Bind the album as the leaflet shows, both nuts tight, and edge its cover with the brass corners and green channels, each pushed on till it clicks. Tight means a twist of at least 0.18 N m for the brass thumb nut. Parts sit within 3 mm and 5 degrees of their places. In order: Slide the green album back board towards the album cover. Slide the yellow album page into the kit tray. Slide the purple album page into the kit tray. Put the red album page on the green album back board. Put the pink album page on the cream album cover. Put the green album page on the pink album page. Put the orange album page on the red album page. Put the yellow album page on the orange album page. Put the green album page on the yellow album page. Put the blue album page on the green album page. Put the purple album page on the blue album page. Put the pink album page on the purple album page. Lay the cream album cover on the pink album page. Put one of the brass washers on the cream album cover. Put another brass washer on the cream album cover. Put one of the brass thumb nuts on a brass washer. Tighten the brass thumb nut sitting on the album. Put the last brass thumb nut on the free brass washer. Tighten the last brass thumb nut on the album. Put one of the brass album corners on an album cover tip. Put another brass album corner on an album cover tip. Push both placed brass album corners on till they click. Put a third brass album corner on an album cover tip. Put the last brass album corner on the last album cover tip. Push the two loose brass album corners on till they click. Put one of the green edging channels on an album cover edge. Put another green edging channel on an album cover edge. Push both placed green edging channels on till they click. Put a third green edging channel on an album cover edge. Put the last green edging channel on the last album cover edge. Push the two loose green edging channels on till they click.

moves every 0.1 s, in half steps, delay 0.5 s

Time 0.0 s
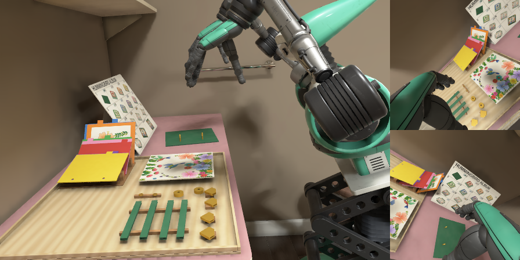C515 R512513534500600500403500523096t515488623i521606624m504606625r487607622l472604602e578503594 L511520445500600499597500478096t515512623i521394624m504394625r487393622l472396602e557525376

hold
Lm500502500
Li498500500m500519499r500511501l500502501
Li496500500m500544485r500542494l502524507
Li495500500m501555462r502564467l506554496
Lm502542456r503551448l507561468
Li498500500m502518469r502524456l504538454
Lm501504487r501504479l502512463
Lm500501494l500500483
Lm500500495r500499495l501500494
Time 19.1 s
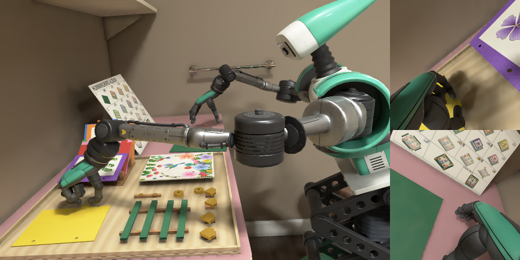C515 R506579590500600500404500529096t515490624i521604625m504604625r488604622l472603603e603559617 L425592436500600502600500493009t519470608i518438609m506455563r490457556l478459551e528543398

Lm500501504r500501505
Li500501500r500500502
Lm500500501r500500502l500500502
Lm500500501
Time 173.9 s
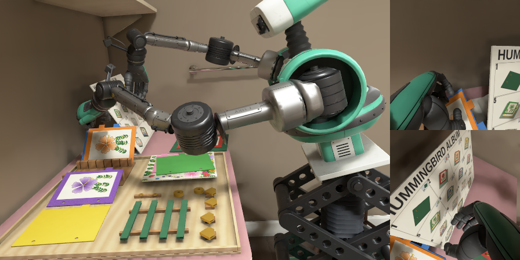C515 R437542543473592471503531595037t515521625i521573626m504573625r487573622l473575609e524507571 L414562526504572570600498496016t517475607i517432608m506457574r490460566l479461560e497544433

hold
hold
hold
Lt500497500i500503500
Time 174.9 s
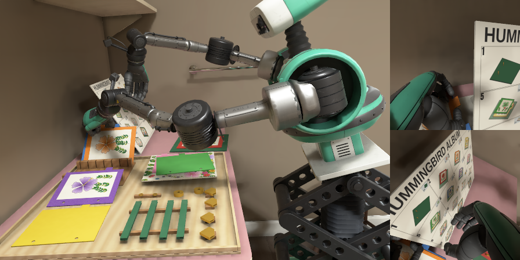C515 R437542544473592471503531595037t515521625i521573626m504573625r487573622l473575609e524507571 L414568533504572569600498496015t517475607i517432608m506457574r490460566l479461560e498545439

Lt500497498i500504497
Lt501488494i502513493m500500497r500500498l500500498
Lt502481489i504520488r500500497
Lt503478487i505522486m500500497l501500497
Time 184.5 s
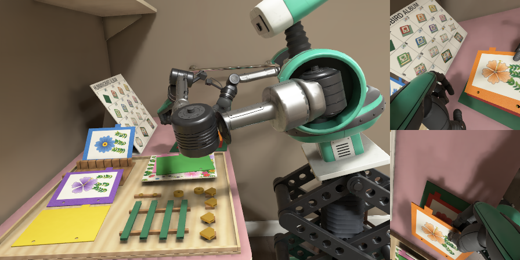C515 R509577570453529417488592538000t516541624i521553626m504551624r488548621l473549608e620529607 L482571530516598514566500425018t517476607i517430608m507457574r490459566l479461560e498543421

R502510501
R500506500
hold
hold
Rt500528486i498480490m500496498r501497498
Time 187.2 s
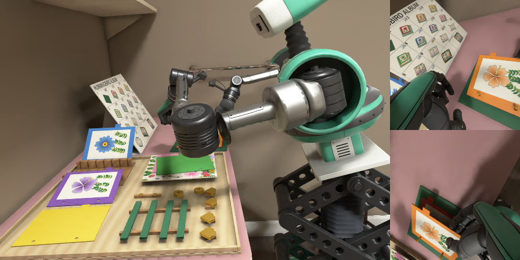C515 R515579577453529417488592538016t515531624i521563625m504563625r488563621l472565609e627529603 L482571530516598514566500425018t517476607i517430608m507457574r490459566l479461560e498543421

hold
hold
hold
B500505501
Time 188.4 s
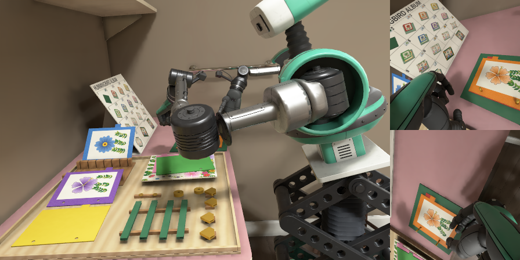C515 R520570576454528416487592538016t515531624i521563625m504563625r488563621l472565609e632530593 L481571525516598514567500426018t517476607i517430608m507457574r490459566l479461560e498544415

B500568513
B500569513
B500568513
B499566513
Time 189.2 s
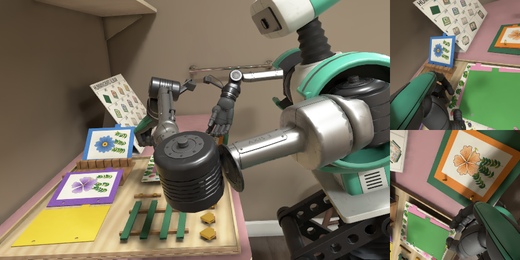C515 R507570517460529413485592537016t515531624i521563625m504563625r488563621l472565609e616530539 L471571463515598515572500431018t517476607i517430608m507457574r490459566l479461560e495544351

B500534506
B500525505
B500515503
hold
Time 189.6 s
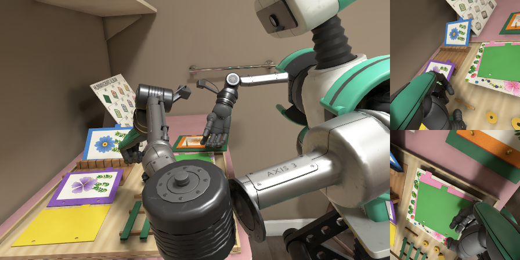C515 R503569490462529412483591537016t515531624i521563625m504563625r488563621l472565609e611530521 L468570436514598516574500433018t517476607i517430608m507457574r490459566l479461560e496544329

hold
hold
hold
hold
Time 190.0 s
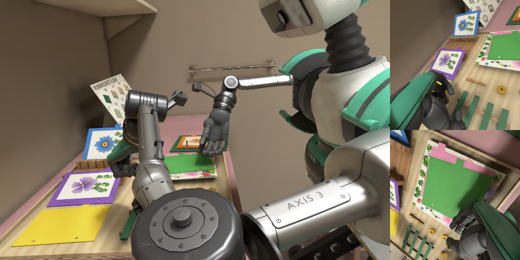C515 R500569473464529411483591537016t515531624i521563625m504563625r488563621l472565609e608530506 L467570418514598516575500434018t517476607i517430608m507457574r490459566l479461560e497544312

hold
Lt501503505i499495507m499500506r500501502
Lt501514515i500482516m499495525r500504515l501502508
Lt501526517i501471515m498470544r497485544l500496531
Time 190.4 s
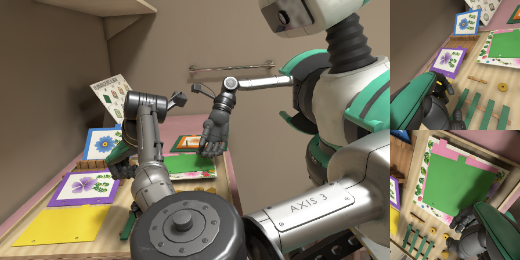C515 R500570473464529411483592536016t515531624i521563625m504563625r488563621l472565609e608530504 L467571417514598516575500434018t517476607i517430608m507457574r490459566l479461560e497544311

Lt498530510i503472507m497448542r496449553l496469547
Lt498522502i505484500m498445524r496433537l493438534
Lt498511499i504493499m502468507r500453513l493439510
Lt499505499i502498500m501483500r501476499l495464495
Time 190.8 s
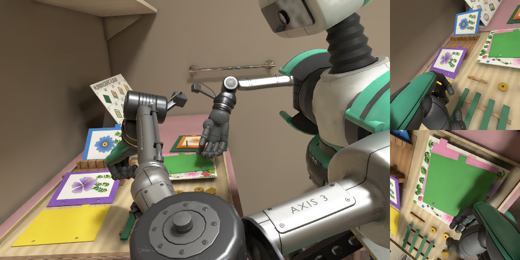C515 R500570472464529411483592536016t515531624i521563625m504563625r488563621l472565609e608530504 L467571417514598516575500434021t517478610i516427613m506457578r490460567l479461560e497544311

Lr501491498l499488495
Ll500496498
hold
Rt500498501i500503501m500499499
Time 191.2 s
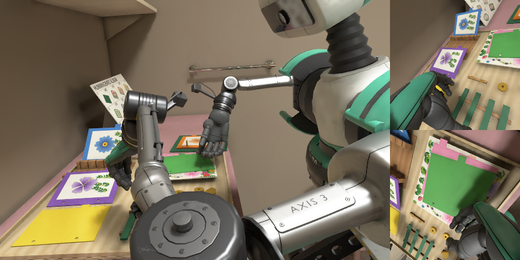C515 R500570472464529411483592536016t515531624i521563625m504563625r488563621l472565609e608530504 L467571417514598516575500434095t516509624i520396624m503404626r486408623l475419609e497544311

Rt499488503i499514503m501491492r500495497l501499500
Rt500473502i497529502m502481474r501481482l504487493
Rt500464499i495536498m502483461r502476462l506476478
Rt500469496i495528495m502491463r503485454l506476460
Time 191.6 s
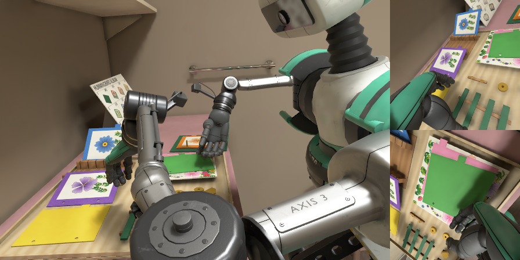C515 R500570472464529411483592536016t515531624i521563625m504563625r488563621l472565609e608530504 L467570417514598516575500434096t515512623i521394624m504394625r487394621l472398603e497544311

Rt500481496i497515496r501497465l503489462
Rm500499491r500501485l501499475
Rm500500495r500499496l500500492
Rm500501496r500500498l501500498
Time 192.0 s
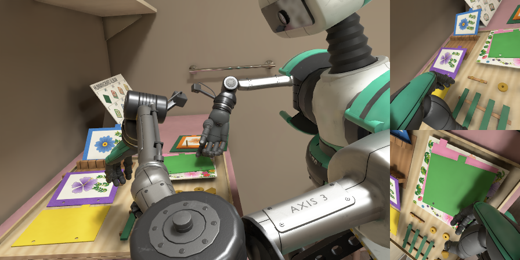C515 R500570472464529411483592536037t515513627i519584628m505547608r487549610l475556605e608530504 L467570417514598516575500434096t515513623i521394624m504394625r487393621l472395602e497544311

Rr500500498l500500498
Rr500501498
hold
hold
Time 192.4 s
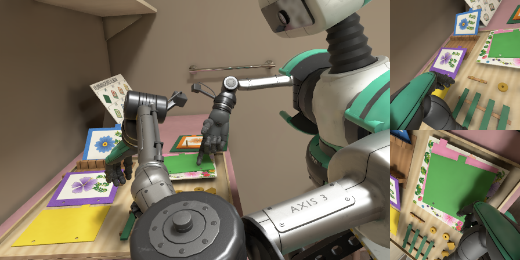C515 R500570472464529411483592536070t515488623i515605624m506542578r490540569l479539562e608530504 L467570417514598516575500434096t515513623i521394624m504394625r487393621l472395602e497544311

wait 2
Rt500504501i500499500 L501490504491510508500t500495501i500504501m500501500r500502500l500501501
Rt500512502i500494502 L500482508480520517500t500488501i500510501m500507500r500508500l500505503
Rt500515501i499489502 L499478510477524520500t500483501i500515501m500512500r500513500l500509505
Rt500514496i500485499 L501480509477522520500t499486500i500512500m500512500r500513500
Rt500511491i500488497 L500482506475522519500t499487500i500511500m500512500r500513500l500509504
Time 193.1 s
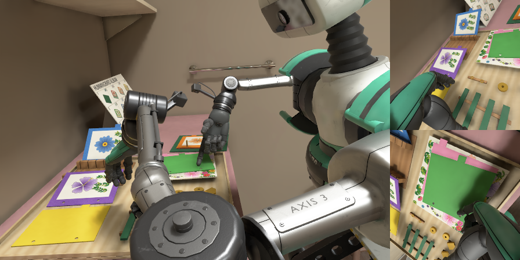C515 R500570472464529411483592536071t515488623i515606624m506544574r490540566l478539560e608530504 L467570417514598516575500434096t515513623i521394624m504394625r487393621l472395602e497544311

R498498499502498501500t501512484i500491491 L500484506475524519500t500487500i500511500m500512500r500513500l501510503
R489498501511490504500t501509486i501490484 L501484509477524520500t500487500i500512500m500512500r500513500l501511502
R479496502521480507500t501511491i501489486 L501486509477524520500t500490500i500512500m500512500r500512500l500511501
R473494500527474508500t501511496i501490491 L500490508477524520500t500498500i500505500m500512500r500505500l500511500
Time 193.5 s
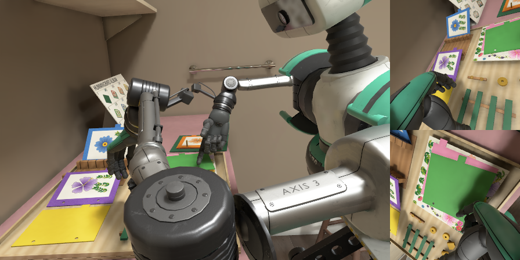C515 R500570472464529411483592536050t515503624i515593626m506544574r490540566l478539560e608530504 L466567418502600500564498424075t515496624i521409626m504404625r487405621l472403606e494537316

R471494499527474508500t501507499i501494498 L500492508477522520500t500499500i500504500m500505500r500505500l500504500
R471492499527474508500t500505498i501494498m500500499r500500499l501500499 L500492506477522520500t500498500i500502500m500504500r500503500l500504500
R473492498527474508500t499497500i500498500m499500500 L502494507477524520500m500502500r500503500l500503500
R473494498526474510500t500499500i500497500m500500501 L502496507477524520500t501494499i500505499m500503499e500472519
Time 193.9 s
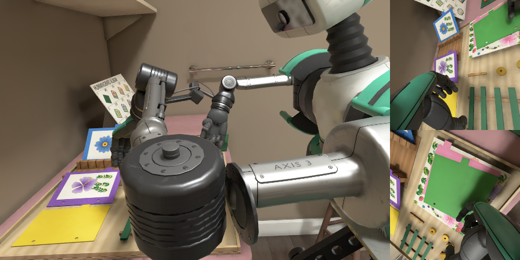C515 R498569473470535411477588542029t516516608i516578610m506544574r490540566l478539560e604529506 L466563419486597483551492414046t515482624i521423626m504419625r487421621l473417609e493531322

R471494497526474510500t500500501m500500501 L502498507477522520500t500499500i500501500m500501500l500501500
R468492494528474511500t500501499i500498499 L501500504477522520500i500499500
R464492493526474510500t501511497i502489496m500500497r500501498l500501498 L501502504477524520500
R461494490526474512500t500502500i500499500m500500499r500500501l500500501 L500504506477524520500
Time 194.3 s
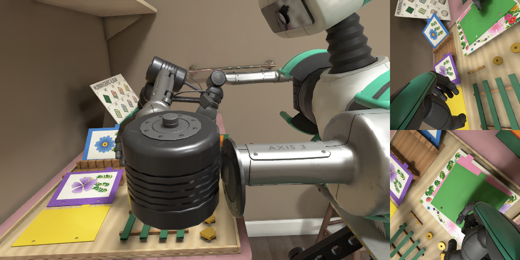C515 R493569473483549414465578552018t517524606i517571607m506544574r490540566l479539560e597529510 L465562420470591472539485409039t515480624i521427626m504426625r488426621l473423609e493527326

R460494487525472514500t500504500i500497500m500500499r500501500l500501500 L500506506475524519500
R461492485523472514500t500496501i499505502m500500502r500500501l500500501 L501506504477522520500
R461492485524474512500t500497501m500500501 L501508504478522518500
R459494483526474512500 L501508504478524518500
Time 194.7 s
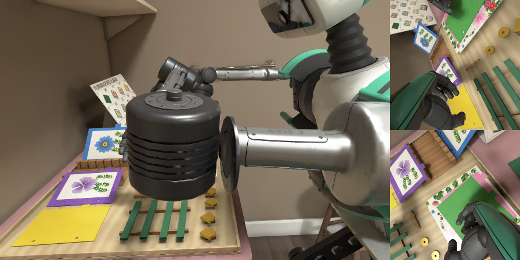C515 R486568472496566425447562558015t517525605i517567606m506544574r490540565l479539559e585528514 L464561421449578463524472407036t515478624i521428625m504427625r488427621l473425609e493521331

R457492482525474514500 L501510504477524520500
R456488480522474515500 L501512503477524520500
R453486475522474517500 L501510503477522520500
R451484470522474517500 L501510503477522520500e505482512
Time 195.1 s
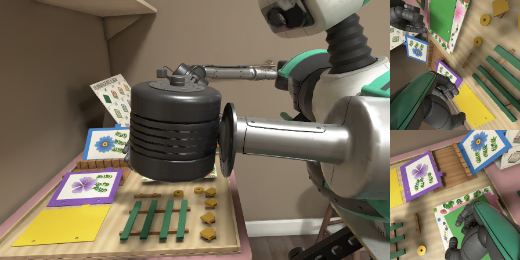C515 R477567470504579438430546555014t517526606i517567607m506544574r490540566l479539559e574529515 L464562422432562461514459410036t515479624i521427625m504427625r488427621l473425609e493519335

R451484468522474517500 L499512504475524519500
R449482467522474517500 L499512502475524519500
R450482465521474519500e449494488 L499512502478522518500
R447478460521474521500 L499510502480520517500
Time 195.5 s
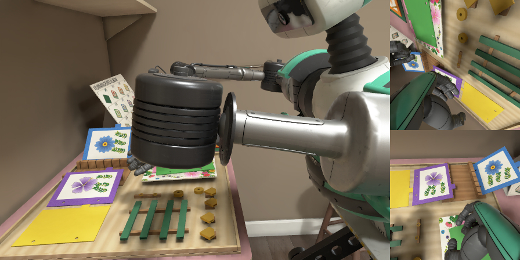C515 R467565466506589454416529546016t517525607i517568607m506544574r490540566l479539559e562529515 L463564423417544465506445417036t515479624i521427625m504427625r488427621l473425609e494516337

R446472458521476521500 L500508500483518514500
R445468453521476521500 L500504500489510507500
R442466450520476523500 L500502500497504503500
R439464447519478525500
